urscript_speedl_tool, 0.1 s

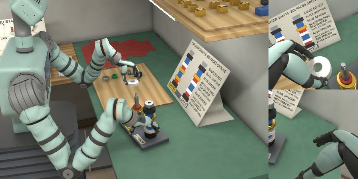R -12 799 1093, -5 94 34, 99 0 14, 81, tips 13 -10 103, 18 89 104, 3 90 105. L -53 751 1423, 16 93 -34, -91 1 -41, 31, tips 13 -10 105, 13 -70 105, 5 -38 52. Base. Camera 1765, -3 49 87, 100 6 0

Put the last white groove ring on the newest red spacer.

speedl(in_tool([0.000, 0.000, 0.000, 0.00, 0.00, 0.00]), a=5) # right
rq_move(0) # right
set_thumb([0.000, 0.000, 0.000]) # right
set_index([0.000, 0.000, 0.000]) # right
set_middle([0.000, 0.000, 0.000]) # right
speedl(in_tool([0.007, 0.008, 0.000, 0.00, 0.00, 0.00]), a=5) # left
rq_move(204) # left
set_thumb([0.000, 0.000, 0.000]) # left
set_index([0.000, 0.000, 0.000]) # left
set_middle([0.000, 0.000, 0.000]) # left
set_base([0.000, 0.000, 0.00])
